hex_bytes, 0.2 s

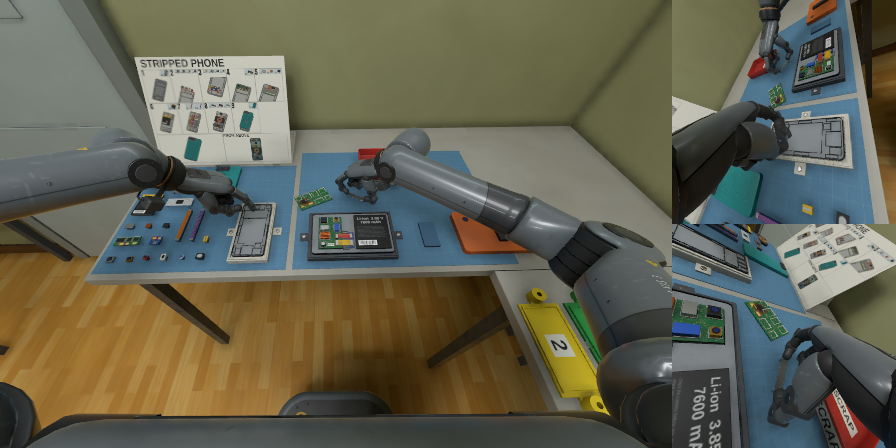R 59 520 513, -1 100 0, -80 -1 61, 28, tips 17 16 108, 27 77 109, 6 44 70, -13 41 62. L -257 453 385, -5 100 -4, -79 -7 -61, 0, tips 35 -77 95, 30 -110 121, 6 -40 65, -13 -38 59. Base. Head 0 52. Camera 1339, 0 78 62, 100 0 0

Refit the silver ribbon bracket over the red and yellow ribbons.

7FE8027CF800800800DD980181A7FD7F47D27FA8008007F07FE8007E8800800800800800800FFF800800800800800800800800800800800800800800800800800
